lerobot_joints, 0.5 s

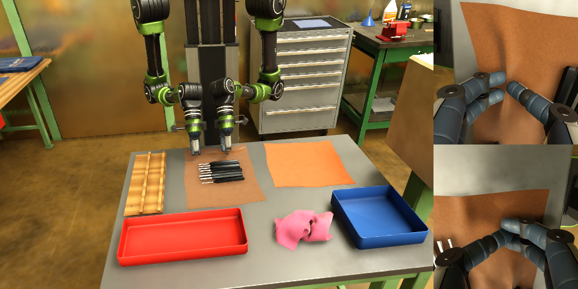R joints -35 -14 129 -17 -78 -156, 373 -56 864, 0 0 -100, -99 -15 0, 0, tips 0 -1 138, 12 4 142, -12 4 142. L joints -40 -15 130 -29 -86 -137, 355 63 867, 0 0 -100, 99 15 0, 1, tips 0 10 145, 12 -8 146, -12 -8 146. Torso joints 611. Base. Camera 1395 76 1560, -84 -4 -54, -3 100 -4
{"right_j1.pos": -34.6, "right_j2.pos": -14.4, "right_j3.pos": 128.8, "right_j4.pos": -16.5, "right_j5.pos": -77.9, "right_j6.pos": -156.0, "right_grip.pos": 0, "right_thumb_x.pos": 0.0, "right_thumb_y.pos": -1.1, "right_thumb_z.pos": 138.5, "right_index_x.pos": 11.5, "right_index_y.pos": 3.6, "right_index_z.pos": 142.2, "right_middle_x.pos": -11.5, "right_middle_y.pos": 3.6, "right_middle_z.pos": 142.1, "left_j1.pos": -39.8, "left_j2.pos": -15.1, "left_j3.pos": 129.8, "left_j4.pos": -29.1, "left_j5.pos": -86.3, "left_j6.pos": -137.0, "left_grip.pos": 1, "left_thumb_x.pos": 0.0, "left_thumb_y.pos": 9.8, "left_thumb_z.pos": 144.8, "left_index_x.pos": 11.5, "left_index_y.pos": -8.3, "left_index_z.pos": 146.1, "left_middle_x.pos": -11.5, "left_middle_y.pos": -8.3, "left_middle_z.pos": 146.1, "t1.pos": 610.9, "forward.pos": 0.0, "left.pos": 0.0, "turn_left.pos": 0.0}

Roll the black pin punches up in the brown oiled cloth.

{"right_j1.pos": -34.4, "right_j2.pos": -14.1, "right_j3.pos": 128.7, "right_j4.pos": -16.4, "right_j5.pos": -78.0, "right_j6.pos": -156.3, "right_grip.pos": 0, "right_thumb_x.pos": 0.0, "right_thumb_y.pos": -4.6, "right_thumb_z.pos": 145.1, "right_index_x.pos": 11.5, "right_index_y.pos": 2.6, "right_index_z.pos": 146.5, "right_middle_x.pos": -11.5, "right_middle_y.pos": 2.0, "right_middle_z.pos": 146.6, "left_j1.pos": -39.3, "left_j2.pos": -14.9, "left_j3.pos": 129.4, "left_j4.pos": -28.9, "left_j5.pos": -86.0, "left_j6.pos": -137.2, "left_grip.pos": 0, "left_thumb_x.pos": 0.0, "left_thumb_y.pos": 2.5, "left_thumb_z.pos": 145.4, "left_index_x.pos": 11.5, "left_index_y.pos": 0.4, "left_index_z.pos": 146.8, "left_middle_x.pos": -11.5, "left_middle_y.pos": 0.1, "left_middle_z.pos": 146.8, "t1.pos": 610.5, "forward.pos": -0.1, "left.pos": 0.2, "turn_left.pos": 0.0}
